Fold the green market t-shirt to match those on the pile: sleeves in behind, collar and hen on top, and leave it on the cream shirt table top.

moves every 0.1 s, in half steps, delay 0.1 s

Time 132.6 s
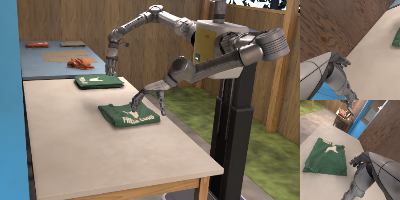C519 R449636791499600496490496401104t509490633i525612635m507613636r489613631e515550861 L505627600491600501599509494104t509510633i525390636m507387635r488387631e615549576

R475470498497506501500 L501492498499498502500
R477474498497504501500 L503492499500498500500
R482476498497504501500 L503492499500498500500
R484478498 L503494499500498500500
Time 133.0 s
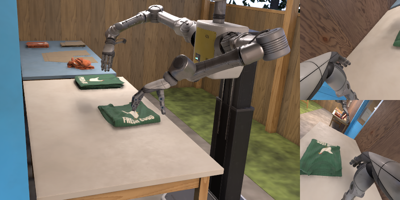C519 R442629790499600493486493401104t509490633i525612635m507613636r489613631e514550860 L505625599491600500599509496104t509510633i525390636m507387635r488387631e615548576

R485480499500504500500 L503494499
R487482500498504499500 L503494499
R490484499
R492488499499502502500 L503496499500498500500
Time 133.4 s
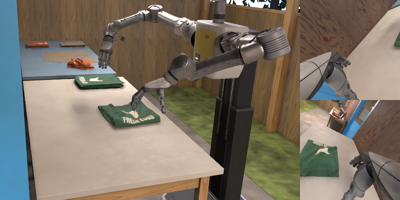C519 R439626790499600492484492402104t509490633i525612635m507613636r489613631e513549860 L505625599491600500600509496104t509510633i525390636m507387635r488387631e616548576

R496492501
hold
L502498501
hold
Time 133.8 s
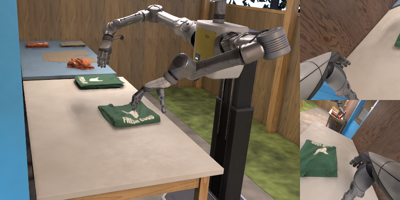C519 R438624790498600492483492402104t509490633i525612635m507613636r489613631e512549859 L505624599491600500600509497104t509510633i525390636m507387635r488387631e616547576

hold
hold
hold
hold
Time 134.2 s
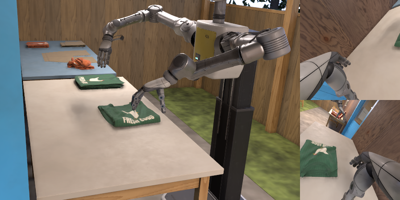C519 R438624790498600492483492402104t509490633i525612635m507613636r489613631e512549860 L505624599491600500600509497104t509510633i525390636m507387635r488387631e616547576

hold
hold
hold
hold
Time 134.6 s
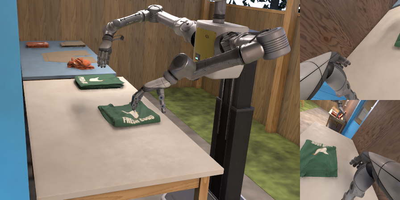C519 R438624790498600492483492402104t509490633i525612635m507613636r489613631e512549860 L505624599491600500600509497104t509510633i525390636m507387635r488387631e616547576

done
